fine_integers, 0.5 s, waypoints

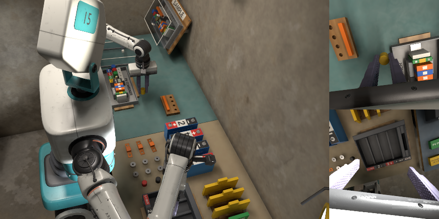R 289 -330 267, 0 0 -100, -42 -91 0, 128. L 354 320 89, 1 0 -100, -100 6 -1, 24. Base. Camera 71 -748 1187, 24 62 -75, 95 -30 6
28940,-33002,26709,-30671,6797,27,12800,35400,31985,8892,-21485,22842,-71,2399,0,0,0

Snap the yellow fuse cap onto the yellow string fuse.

28924,-33000,26714,-30683,6797,13,12800,27021,43878,11058,-22020,22323,-81,1579,8,3,-1
